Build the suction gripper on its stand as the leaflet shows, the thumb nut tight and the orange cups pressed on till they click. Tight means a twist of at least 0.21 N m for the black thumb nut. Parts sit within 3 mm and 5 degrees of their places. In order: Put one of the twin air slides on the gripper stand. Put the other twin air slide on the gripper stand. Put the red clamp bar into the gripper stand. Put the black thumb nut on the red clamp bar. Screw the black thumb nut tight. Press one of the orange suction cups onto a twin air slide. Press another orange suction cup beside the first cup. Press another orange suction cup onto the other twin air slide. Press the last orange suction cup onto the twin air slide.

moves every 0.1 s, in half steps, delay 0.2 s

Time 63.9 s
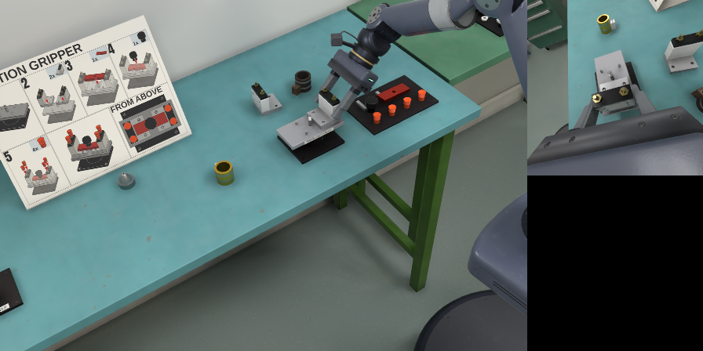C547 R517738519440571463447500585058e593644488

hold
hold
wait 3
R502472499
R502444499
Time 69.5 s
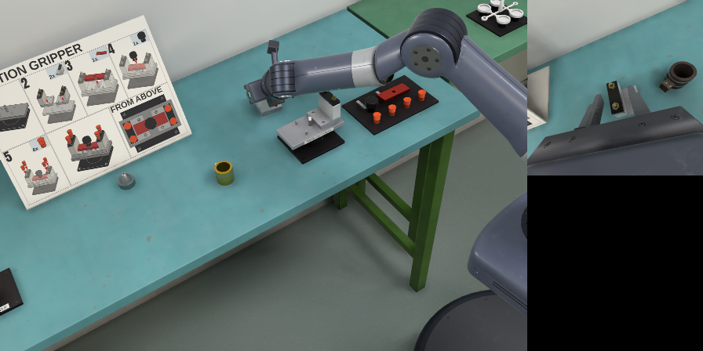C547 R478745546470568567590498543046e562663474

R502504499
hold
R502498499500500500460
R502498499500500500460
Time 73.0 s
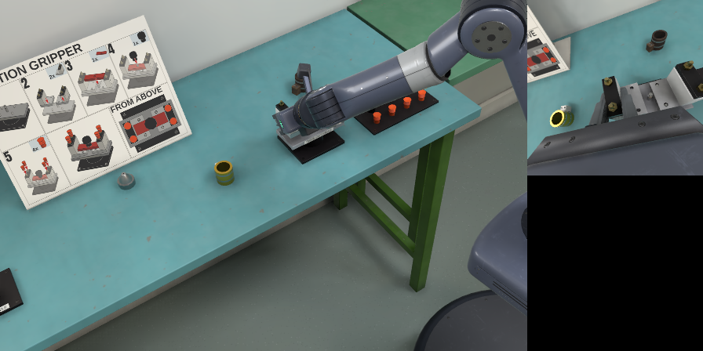C547 R494733508463568564585498553022e578638454

R503510501
R502512499
R504512500
R504512500
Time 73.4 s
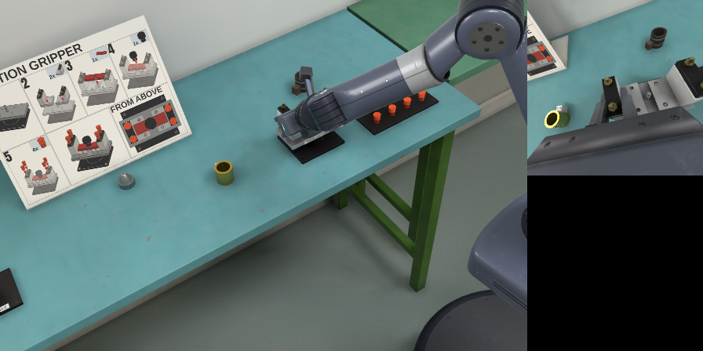C547 R495736508463568564585498553022e577639454

hold
R502500499
hold
hold
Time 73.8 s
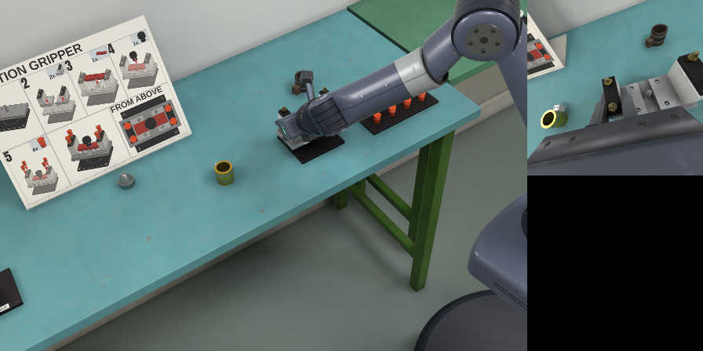C547 R495738508463567564585498552022e576640454

R502502499500498500516
hold
R503500501
hold
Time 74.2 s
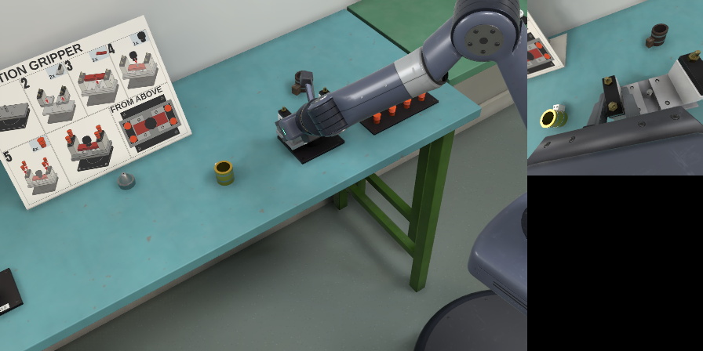C547 R495738508462567564585497553036e576640454

hold
hold
R503472501
R503444501
R506420503503498501500
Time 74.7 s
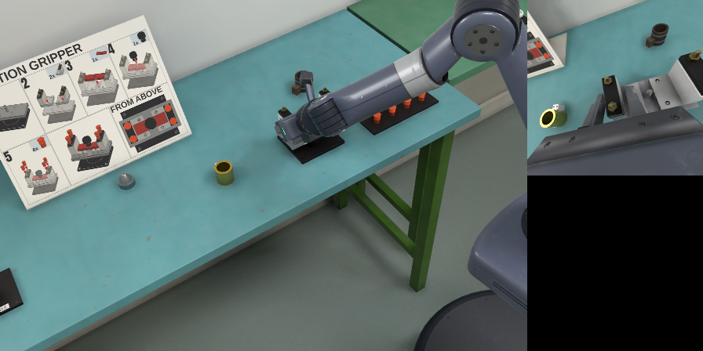C547 R495738508462567564585497553038e576640455

R511408508507494501508
R521414513513486502500
R530430520520478503500
R533458527523474501500
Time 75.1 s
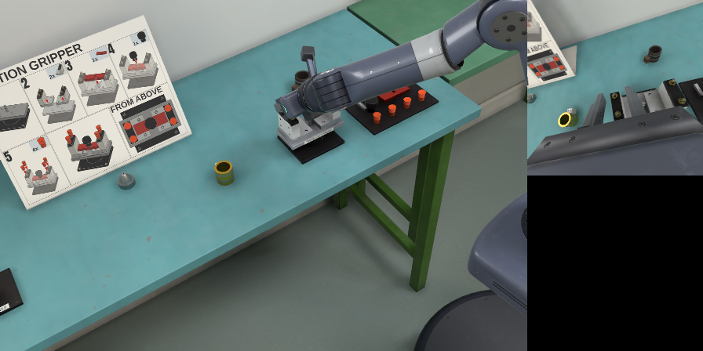C547 R496720509459565565583496556043e585634452

R533482527521472500500
R537498525515470498500
R540506523510470494500
R544510526507468487500
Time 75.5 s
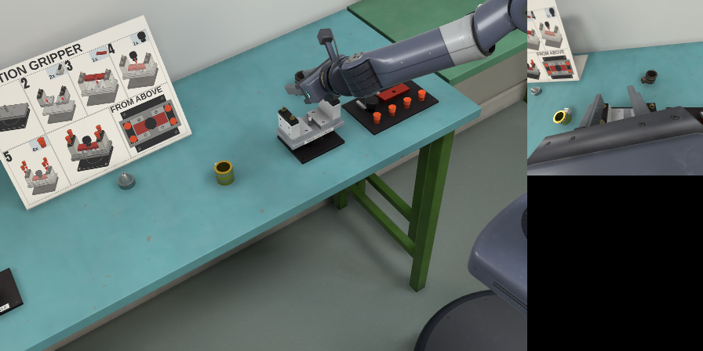C547 R504713515444554563567485573046e597628453

R545510528505468484500
R547508527504468486500
R550510527505468488500
R550508527506466490500
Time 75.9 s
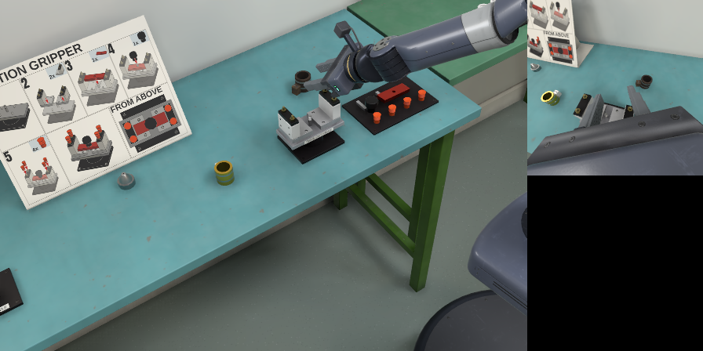C547 R512715520437557552549477584046e603626456

R551510529508466493500
R549510530506466494500
R548508528505466493500
R547510527503468489500
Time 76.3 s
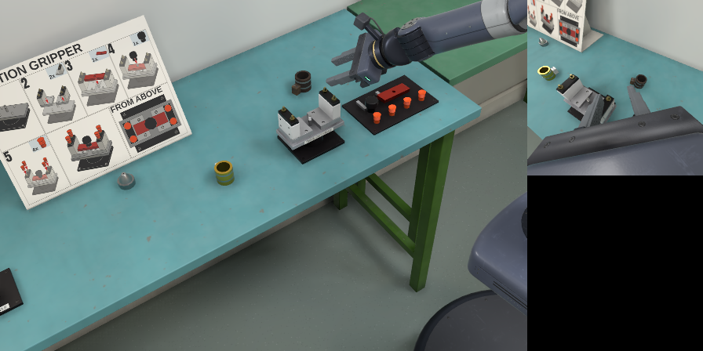C547 R523717527429560537524471593046e609625460

R545510523501470486500
R544510521499470482500
R544512521500470479500
R543512520499474478500
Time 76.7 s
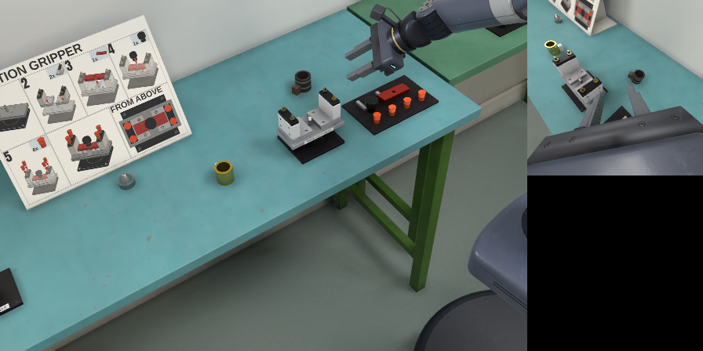C547 R533720533428567518494469595046e612627468

R540510519498476476500
R539510517499476473500
R539510517500478470500
R539508517500480470500
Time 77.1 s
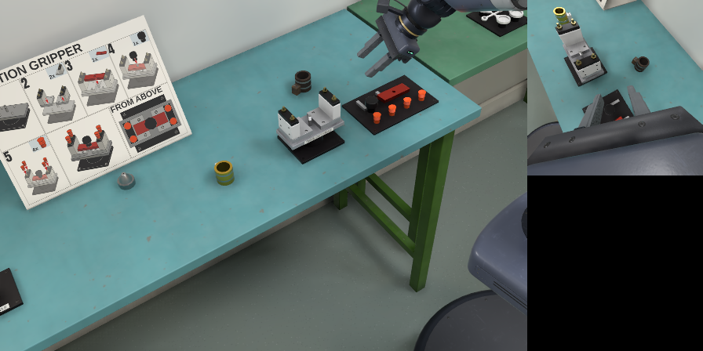C547 R541722537438578505473472592046e612628472

R537508518500482470500
R537508518499484469500
R537508516500484468500
R537508516500486468500
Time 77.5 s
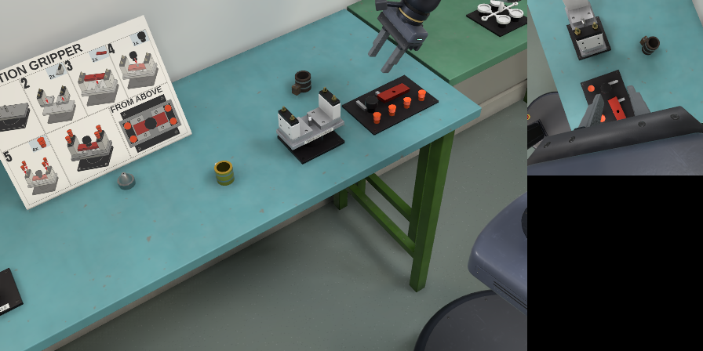C547 R550724541457590497454481587046e611631477

R536512515500488468500
R533534514501490470500
R527554512500494475500
R516562507500496484500
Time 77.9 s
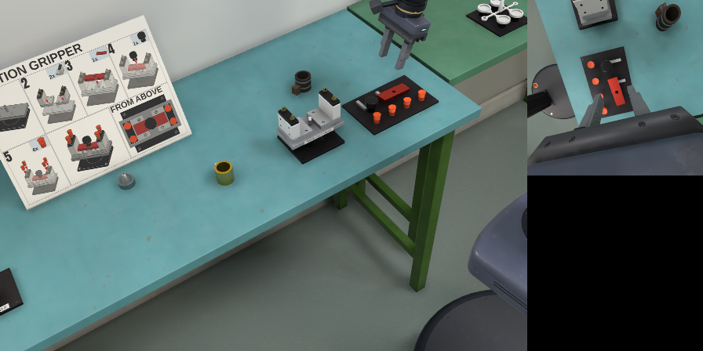C547 R558728545483598494441495581046e606635482

R505556502501498493500
R503540498
R502520499
R502508499
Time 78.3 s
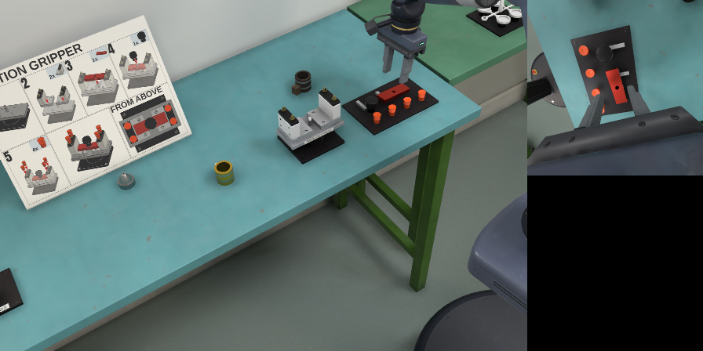C547 R560740546491599493439500579046e603639487

hold
hold
hold
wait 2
R499500498
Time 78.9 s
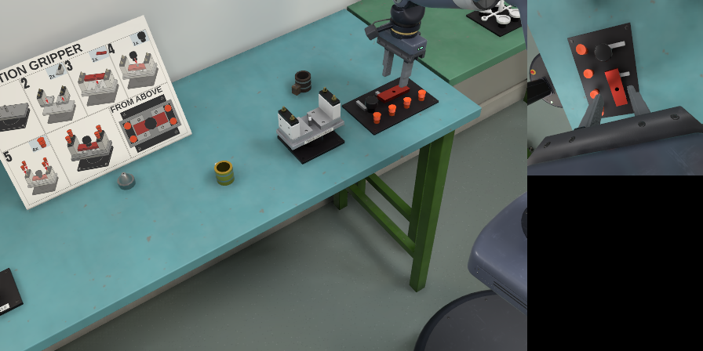C547 R560742546491599493439500580046e603640488

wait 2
R502498499
hold
R502506499
R503522501
R504534503
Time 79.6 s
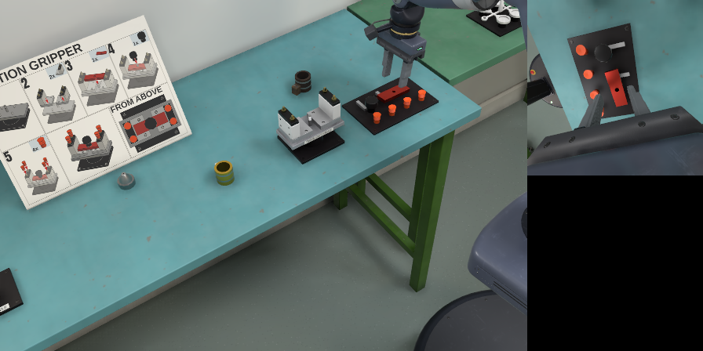C547 R560742546491599493439500580046e602640488

R504538503
R501536502500502500500
R501528502
R502518499
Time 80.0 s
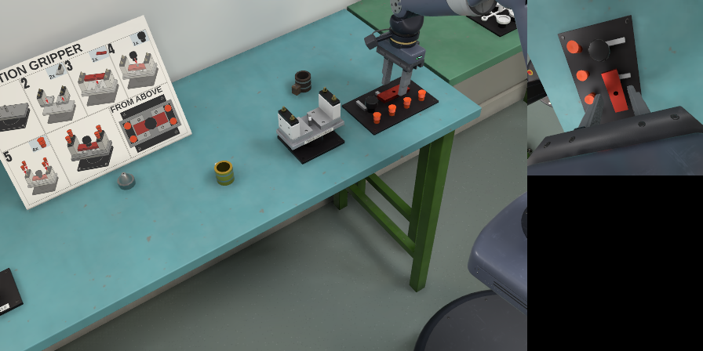C547 R560749547491599493440500580046e601642490

hold
R502500499
R502498499500500500460
R502500499500500500460
